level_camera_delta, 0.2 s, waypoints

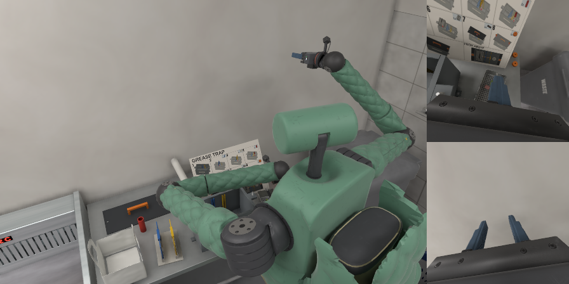R 372 536 1477, -50 13 86, 86 22 47, 47. L 219 1090 1251, -12 75 65, 95 -10 30, 0. Base. Camera 1304, -3 56 83, 100 6 0

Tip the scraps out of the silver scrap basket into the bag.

R500499500501500500500 L500520500500500500540 B501500500
